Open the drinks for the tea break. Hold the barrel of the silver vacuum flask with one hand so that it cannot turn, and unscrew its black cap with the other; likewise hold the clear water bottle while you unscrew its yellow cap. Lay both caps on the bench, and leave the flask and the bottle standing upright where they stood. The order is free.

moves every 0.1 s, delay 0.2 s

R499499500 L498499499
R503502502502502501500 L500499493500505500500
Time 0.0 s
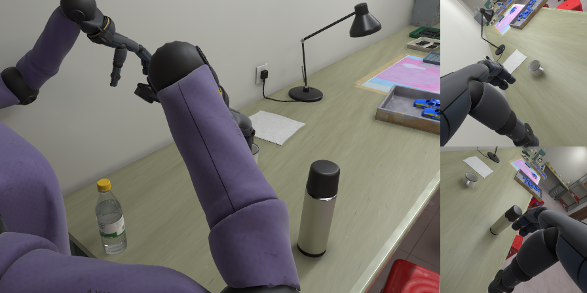C531 R502581380501600501567499575083t517489604i526592607m507592607e509572298 L446583475499600500434500425083t517511604i526408607m507408607e376589471

R509508505506504502500 L503500483500512500500e497497502
R518515509511506504500 L506501472500521500500e493492505
R524521513514509506500 L508502462500529500500e491488506
R528524515516511507500 L510503457500533500500e498492502
R529524516517511507500 L510503456499533500500e506500497
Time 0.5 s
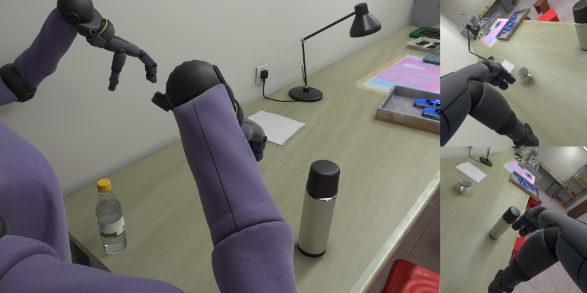C531 R508587384496599512572494569083t517489604i526592607m507592607e508574294 L449584466499600501418500443083t517511604i526408607m507408607e375587472

R529525516517510507500 L510503457499533499500
R528525516517510506500 L509502460499534499500
R528525516516511506500 L508502463499534500500
R528525516516511507500 L508502467500533500500
R528525516517511507500 L508503471500533500500e512495493
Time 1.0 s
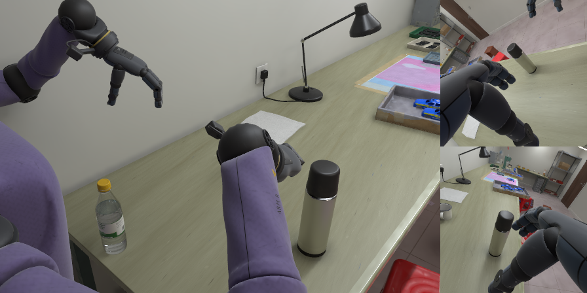C531 R523599393489591541584487553083t517489604i526592607m507592607e506581288 L454586445500600501400500496083t517511604i526408607m507408607e378587471

R528525516517511507500 L507503475499533500500e512493493
R527525517517511507500 L506502480499533499500
R527525517516511506500 L506502483500533499500
R528525516516511506500 L505503486500533500500
R528525516517511507500 L505502489500534500500e516488487
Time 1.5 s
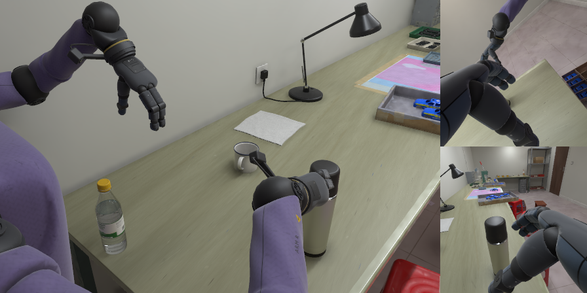C531 R539613403488572568594486530083t517489604i526592607m507592607e506589291 L459588430500600500417500556083t517511604i526408607m507408607e386586466

R527525517517511507500 L504502492500534499500e514480489
R527525517517511506500 L504502494500533499500e516478486
R524523515515510506500 L504503494500530500500e516479483
R520519512512508505500 L503502495500525500500e514478484
R515513510510507504500 L501500496500519499500e511481487
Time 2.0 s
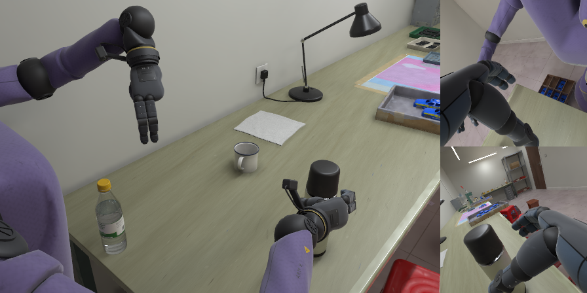C531 R556629414497544590600494506083t517489604i526592607m507592607e505605302 L463590424499600500473500596083t517511604i526408607m507408607e395579458

R510510507507505503500 L500500497500514499500e508486489
R505505504504503501500 L499500499500508499500
R502500501 L499499499
hold
hold
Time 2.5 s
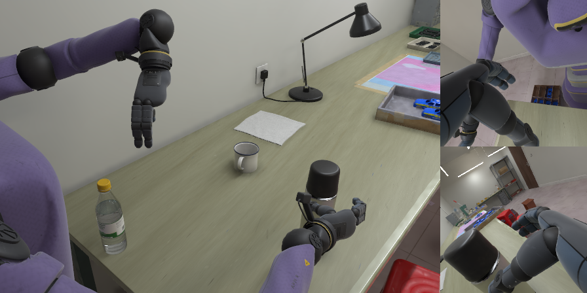C531 R563635418503531595600500497083t517489604i526592607m507592607e501618312 L465591422500600500500500600083t517511604i526408607m507408607e400571452

hold
R498498500
hold
R497497500 L497498500
R496496500 L496498500
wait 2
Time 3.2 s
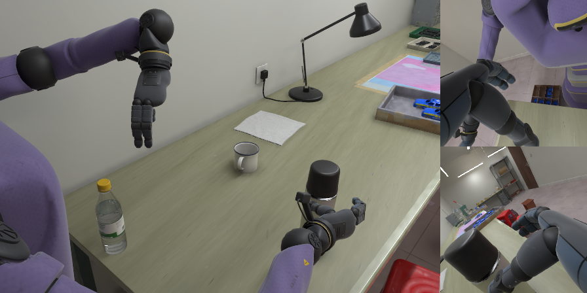C531 R563635418503531595600500497083t517489604i526592607m507592607e501618312 L465591422500600500500500600083t517511604i526408607m507408607e400571452

hold
R499500499 L498500500
R499505500e495517505 L498506500500501500500e507517495
R498514501e490535508 L499514501e511536494
R498524501499500501500e488544510 L499523501500500501500e512545495
R499525500e487544511 L499525500e510544496
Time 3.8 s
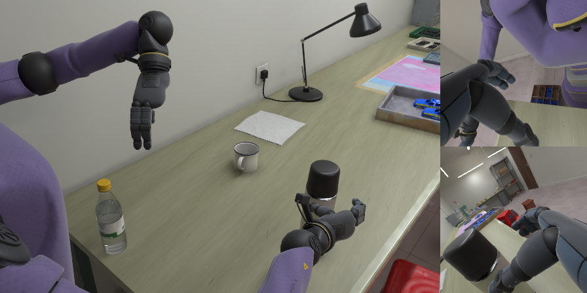C531 R563635418503531595600500497083t517489604i526592607m507592607e500621312 L464592422500600500500500600083t517511604i526408607m507408607e400573452

R498523500e489540510 L498523499e509539497
R498519500e490537510 L497520499e508535499
R498516499e490537511 L497517499e508532499
R498510499501500499500e491535511 L497511499e509527498
R498501499e492523511 L497503499e507515496
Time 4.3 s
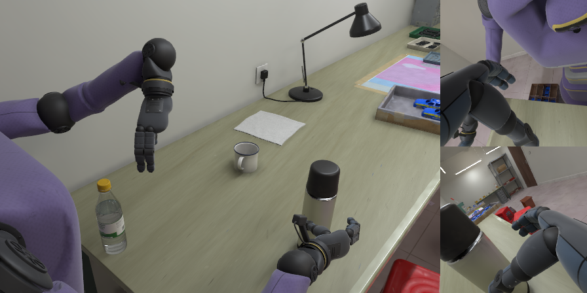C531 R563650418503532595600501497083t517489604i526592607m507592607e493643317 L464607422499600500500500600083t517511604i526408607m507408607e405597451

Re495508508
hold
hold
hold
R498503508
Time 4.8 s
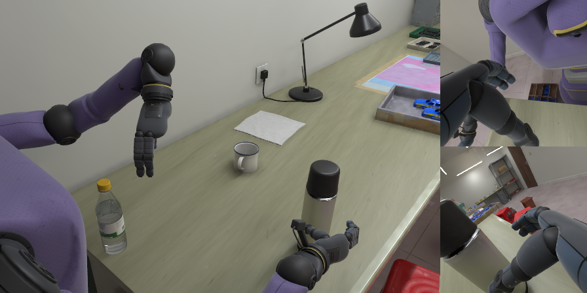C531 R563652418503531595600500497083t517489604i526592607m507592607e490653320 L464608422499600500500500600083t517511604i526408607m507408607e408604450

R497506515 L498499499500500499500
R497509523
R497511529
R498511532
R499510532
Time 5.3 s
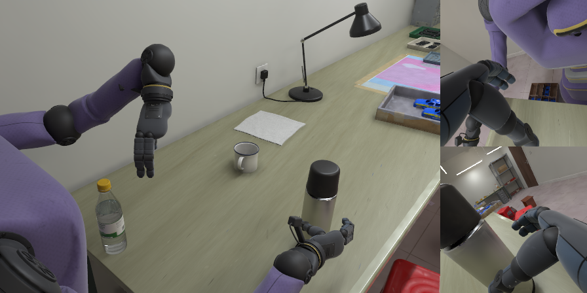C531 R562655426503531595600500497083t517489604i526592607m507592607e489654326 L464609422500600500500500600083t517511604i526408607m507408607e408604450

R499508528
R499506522
R499504516
R499502511
hold
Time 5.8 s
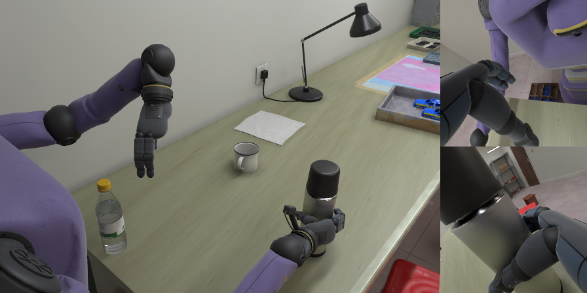C531 R562661441503531595600500497083t517489604i526592607m507592607e488652342 L464609422500600500500500600083t517511604i526408607m507408607e408604450

hold
R499499500 L499499500
hold
Ri500495500m500495500
hold
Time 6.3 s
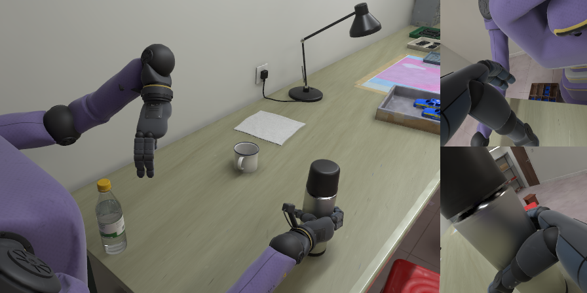C531 R562661443503531595600500497083t517488604i526592607m507592607e488651345 L464609422500600500500500600083t517511604i526408607m507408607e408604450

R499499500i500495500m500495500
Ri500495500m500495500
Ri500495500m500495500
Ri500495500m500495500
Ri500495500m500495500
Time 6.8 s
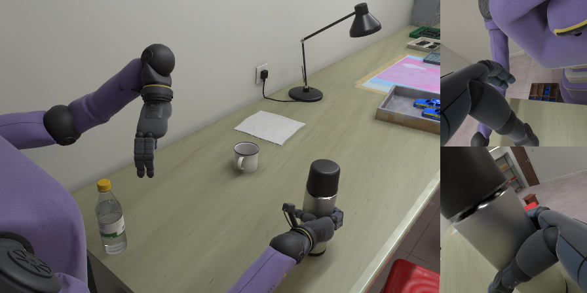C531 R562661443503531595600500497082t517488604i526585607m507585607e488651345 L464609422500600500500500600083t517511604i526408607m507408607e408604450

Ri500495500m500499500
Ri500495500m500501500
Ri500495500
hold
hold
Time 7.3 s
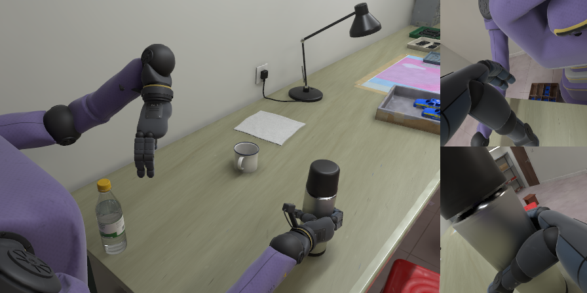C531 R562661443503531595600500497078t517487604i526581606m507581606e488651345 L464609422500600500500500600083t517511604i526408607m507408607e408604450

hold
Rt500508502m500497500
Rt500525505i500484499m500491500
Rt501540503i500473496m500485499
Rt501542501i500470494m500483499
Ri500469494
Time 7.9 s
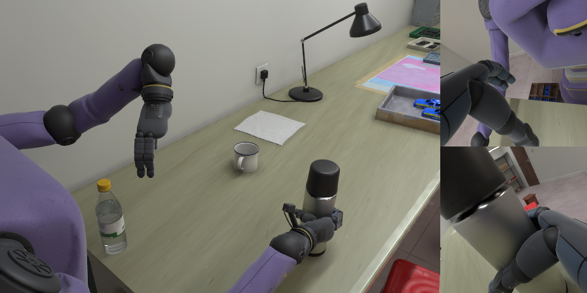C531 R562661443503531595600500497073t517492605i526580606m507580606e488651345 L464609422500600500500500600083t517511604i526408607m507408607e408604450

Rt500538500m500482499
Ri500468493m500482498
hold
R498498500
R498491500
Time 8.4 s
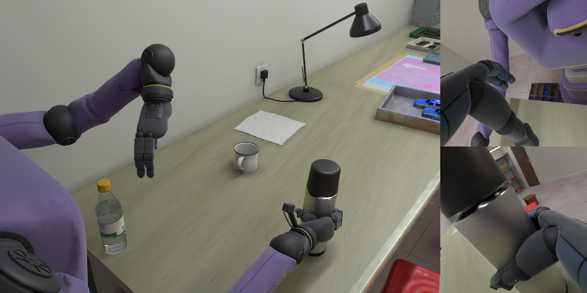C531 R562661443503531595600499497068t518497606i526580607m507580607e488651345 L464609422500600500500500600083t517511604i526408607m507408607e408604450

R495484499
R482482497500498500500
R468483495501496500500
R456488492500494500500
R450491491500493499500e485517476
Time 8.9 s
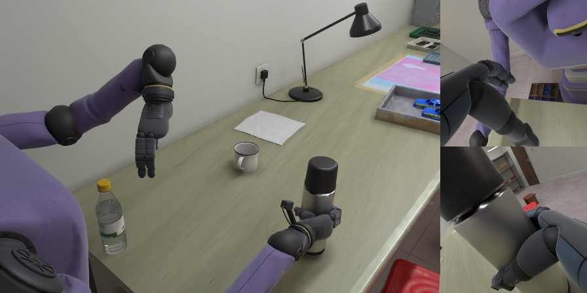C531 R559658443502532595600500498067t516497606i526580606m507580606e486653343 L465609422500600500500500600083t517511604i526408607m507408607e408604450

R447494491500492499500
R447495491501492500500 L498499500
R447495491501492500500t502535500
R446495491500492499500
R446496491500492499500
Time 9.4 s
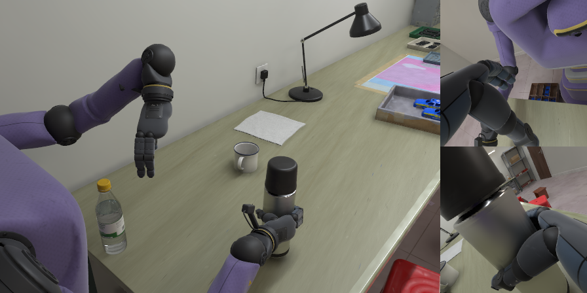C531 R533657438490531595599500510067t516497606i526580606m507580606e476663330 L464609422500600500500500600083t517511604i526408607m507408607e408604450

R446496491500493500500
R447496491500493500500e482507483
R446495492500492499500
R447496491500492499500
R446497491500492500500
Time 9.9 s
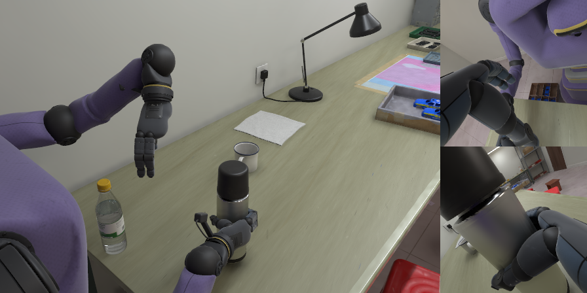C531 R508657433479531593598501521067t516497606i526580606m507580606e464669320 L464609422500600500500500600083t517511604i526408607m507408607e408604450

R447497491500492500500
R448496491500493500500
R453496492500494500500
R461498493500494500500
R473504495t503534500m500481498e493499491
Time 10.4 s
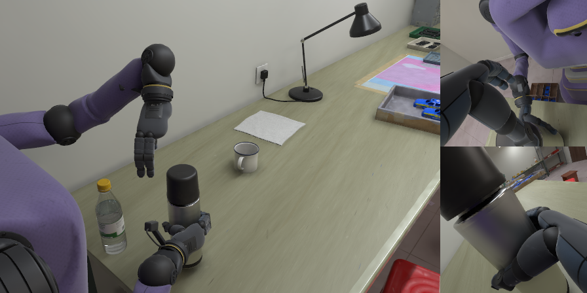C531 R476656428466531589593500536067t516497606i526580606m507580606e451672312 L464609422500600500500500600083t517511604i526408607m507408607e408604450

R484509496500498500500e496499492
R492510498
R497508499500499500500
R499503499
hold
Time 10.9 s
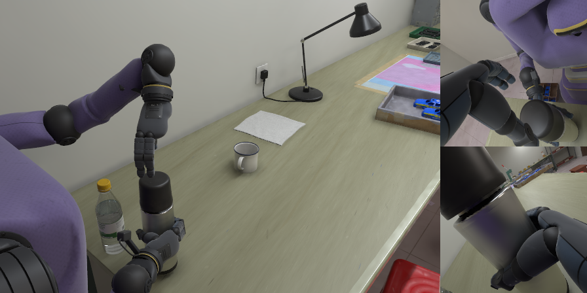C531 R464660425461531587591500541067t517498606i526580607m507580607e444672307 L464609422500600500500500600083t517511604i526408607m507408607e408604450

hold
hold
L499507500500504500500e499500501
L499517501500509500500e498500503
R498499500499500500500 L499527502500514500500e498501503
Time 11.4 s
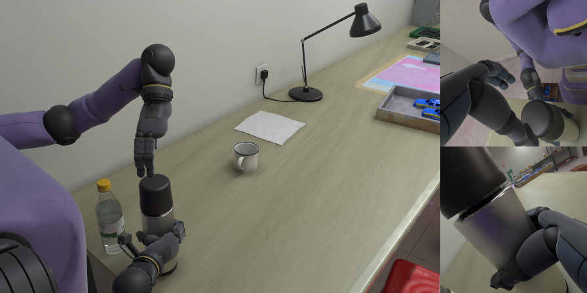C531 R463661425460530587591500542067t518498606i526580607m507580607e444671306 L464609422500600500500500600083t517511604i526408607m507408607e408604450

L499532502500517499500e499500503
L499530501500517499500e501499500
L499523501500515500500e503498496
Rt500533500 L499517499500512500500e504497495
L499511499500509500500e502497496
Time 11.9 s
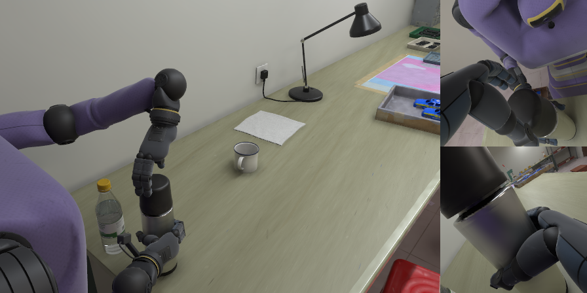C531 R463661425460531586591500542067t518498606i526580606m507580606e444672306 L464623423500600500526500597083t517511604i526408607m507408607e407605451

L498505500
hold
R499499500
hold
hold
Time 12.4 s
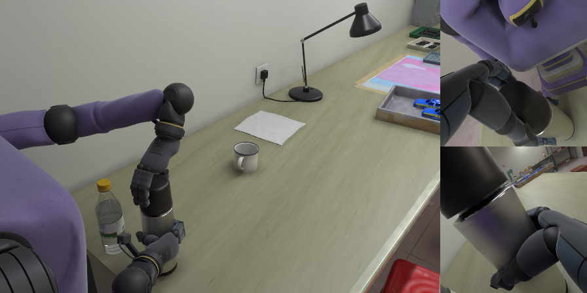C531 R463661425461531586591500542067t518498606i526580606m507580606e444672306 L464629423500600499539501592083t517511604i526408607m507408607e408604450

hold
Lt500496501i500505500m500505500
hold
Li500505500m500505500
Lt500493501i500505500m500505500
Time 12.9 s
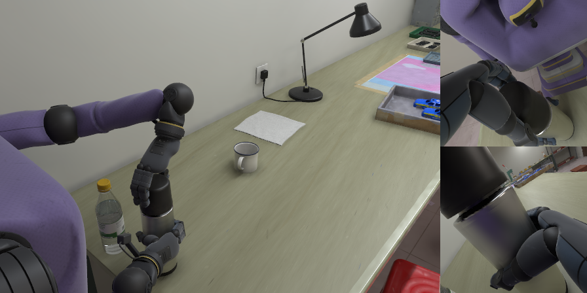C531 R463661425461531586591500542067t518497606i526580606m507580606e444672306 L464629423500600500539501592083t517510605i526409607m507409607e408604450

Li500505500m500505500
Rt500532501i500468494m500481499 Lt500498500i500505500m500505500
Lt500502500i500505500m500505500
Li500505500m500499500
Li500505500m500499500
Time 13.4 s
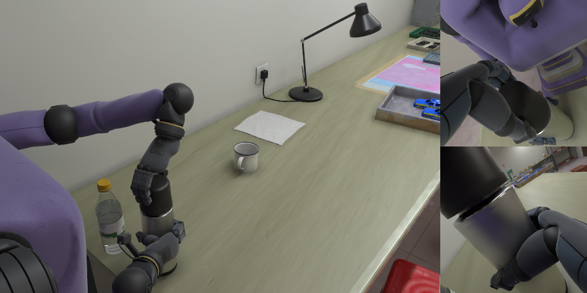C531 R463661425461531586591500542067t517497606i526579606m507580606e444672306 L464629423500600500539501592071t517503606i526417607m507417607e408604450

Li500505500
hold
hold
Li500501500m500501500
Lt500483502i500511500m500506500
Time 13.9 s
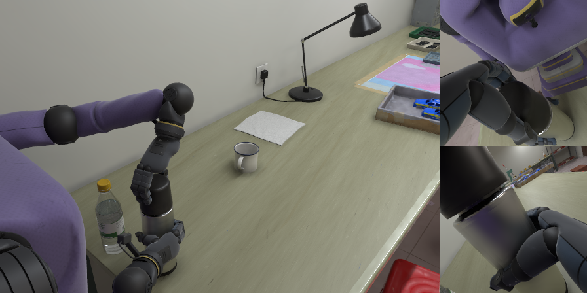C531 R463661425461531586591500542068t517496606i526579607m507579607e444672306 L464629423500600499539501592073t517507605i526418606m507418606e408604450

Lt501466501i500523498m500512500
Lt501456497i500531494m500517499
Rt499533501m500482499 Li500531494m500518499
Lt501460495i500533493m500519498
hold
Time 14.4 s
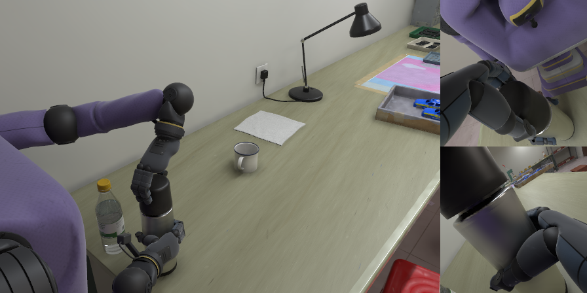C531 R463661425460531586591500542068t517496606i526579607m507579607e444672306 L464629423500600499539501592065t518500607i526419607m507419607e408604450

hold
hold
hold
L500498499
hold
hold
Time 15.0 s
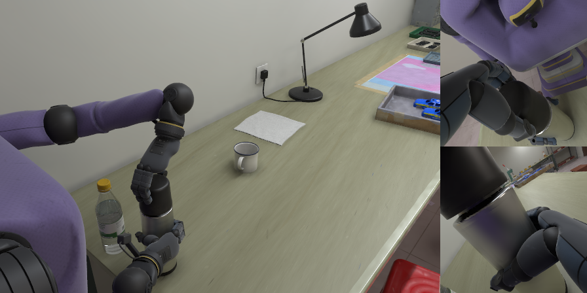C531 R463661425460531586591500542068t517496606i526579607m507579607e445672306 L464629423500600499539501592065t518500606i526419607m507419607e408604450

hold
L499498500500495499500e496498506
L499498500500489499500e492497512
L498498500500486500500e491497514
L499498499501486500500e490495514
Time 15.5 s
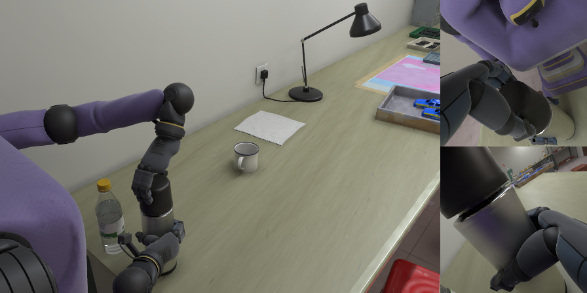C531 R463661425460531586591500542068t517496606i526579607m507579607e445671306 L465629423500600499537501593065t517500606i526419607m507419607e407604451

L500498500501485499500e489494515
L500498500500484499500t508460496m500518498e488494515
Rt501532501m500484498 L500498501500483499500t511460496
L501498501501483499500
L501498501501482499500t514460496
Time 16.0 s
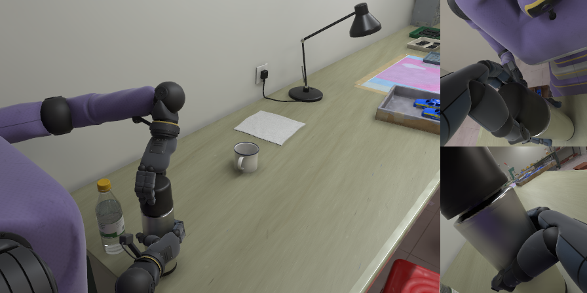C531 R464661425458531585590501544068t515496606i526579607m507579607e447671306 L464629423500600499516501599065t509500605i526419607m507419607e402601458

L501498501501481499500t515460496
Rt503532501i500468493 L501498501501481499500
L501498501501482499500t514460496m499519498
L500499500501483499500
Rt502532501m500481498 L499499500501484500500t505460495m499518498
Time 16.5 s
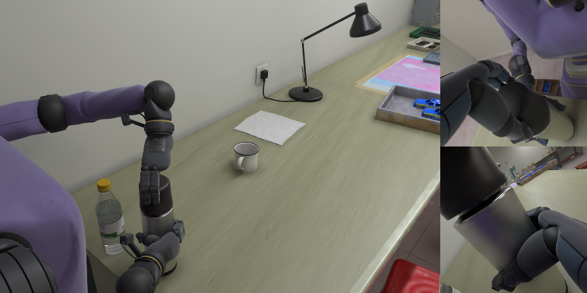C531 R463661425457531585589501545067t515496606i526579607m507579607e448671306 L464629423500600499494501600065t513500606i526419607m507419607e398603463

L498499500500486500500
L498499500500487500500t500460495i500531493m499518498e491498508
L498499499500492500500
hold
hold
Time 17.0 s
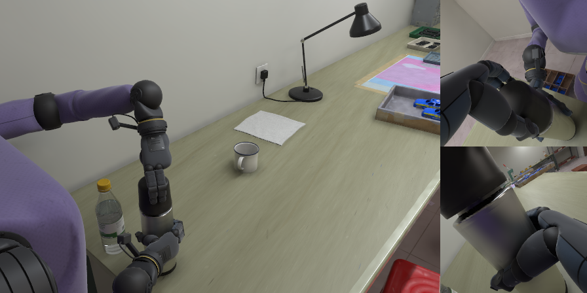C531 R463661425460531586591500542067t517496606i526579607m507579607e445671306 L464629423501600500465501594064t522500606i526420607m507420607e392603468

Lt500460496
L499499500500498500500
L499499500500486501500
L499499500500474501500
L498499500501466500500e482488514
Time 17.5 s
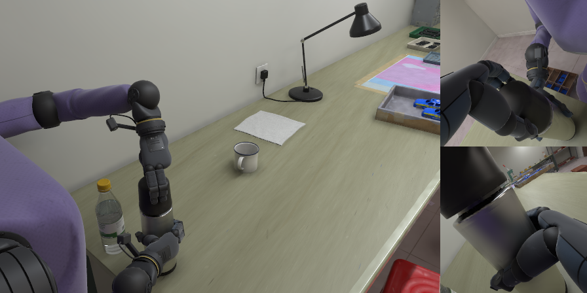C531 R463661425460531586591499542067t517496606i526579607m507579607e444671306 L464629423501600500462501593065t520500606i526420607m507420607e392603468

L498499500500462500500t500460496
L498499499500461500500
L499499499500462501500e493479505
L499500499500463501500
L499500500500462501500
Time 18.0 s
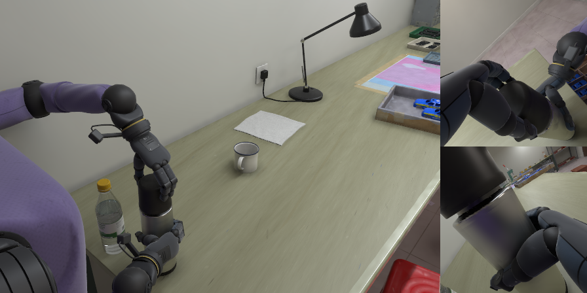C531 R463661425460531586591499542067t517496606i526579607m507579607e444671306 L464629423501600500415500553065t519500606i526420607m507420607e384598474

L498500499500460501500t499460496
L499500499500458501500
L499500499500454501500e523487482
L499501499500449501500
L498501499500447501500e532491471
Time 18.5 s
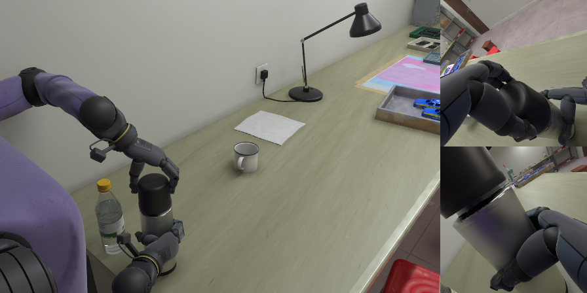C531 R463661425460531586591499542067t517496606i526579607m507579607e444672306 L464628423500600500402500483065t518500606i526420607m507420607e387589472

L498501499500446501500e532483466
L498500499500446501500e528477464
L498500499500447501500e527482461
L498500499500455501500e521489467
L498500499500465501500
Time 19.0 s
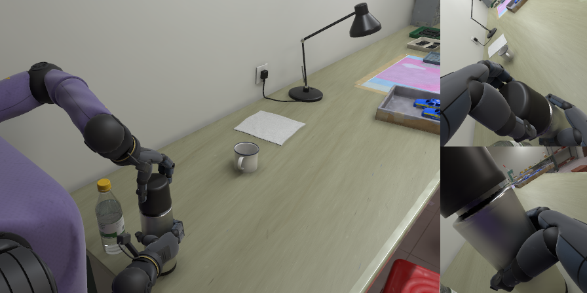C531 R463661425460531586591499542067t517496606i526579607m507579607e444672306 L465628423500600500459500409065t518501606i526420607m507420607e402580456

L498500499500479501500
hold
hold
L499499500500500500500
hold
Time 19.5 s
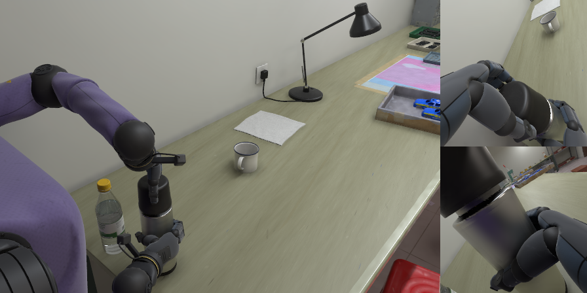C531 R463661425460531586591499542067t517496606i526579607m507579607e444672306 L465628423500600501511501401065t518501606i526420607m507420607e409578445

hold
hold
L498500499t499464497i500528495m500516499
L498500499499499500500t499484501i500513499m500507500
Lt500501500i500499500m500499500
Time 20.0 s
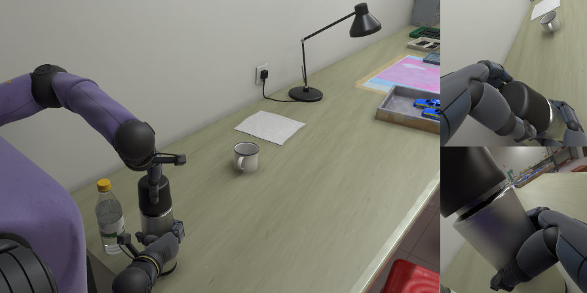C531 R463661425460531586591499542067t517496606i526579607m507579607e444672306 L465628423499600501511501401065t518501606i526420607m507420607e409578445

Lt500503500i500497500m500497500
L498500499t500504500i500496500m500496500
L498500499500503500500t500506499i500492500m500492500
L498500500500514500500t499505499i500494500m500492500
L499499500500528500500t498504498m500496500
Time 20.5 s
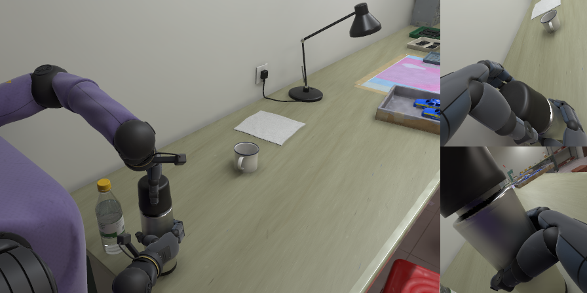C531 R463661425460531587591499542067t517496606i526579607m507579607e444672306 L465628423499600500512500401073t518505606i526417606m507417606e409578445

L499499500500542499500t498503499
L499499500500551499500t499500500e474494532
L498498500500555500500t500498501
L498498500500555500500e467503535
L499499499499552500500
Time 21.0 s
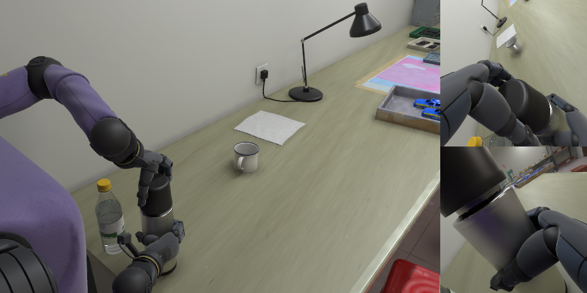C531 R463661425460531586591499542067t517496606i526579607m507579607e444672306 L465629423500600500454500411083t517511604i526411607m507411607e401576456

L499499499499550500500e471509526
L499498500500545500500e476505519
L499499500500539500500e481493511
L500499500499535500500e486486505
L500497500499533499500e491495504
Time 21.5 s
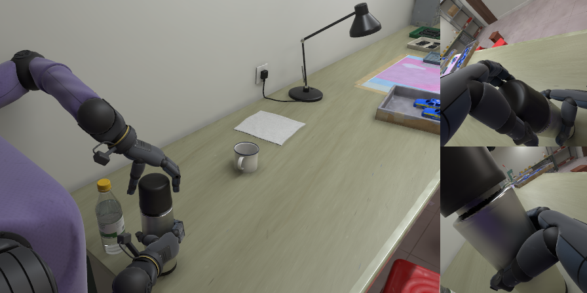C531 R463661425461531586591499542067t517496606i526579607m507579607e444672306 L464628423500600501401500487082t517509605i526411607m507411607e386578471

L500498500500532499500
L499499500500532499500e501517504
L499499500500532500500
L500498499500534500500
L500499499500537500500
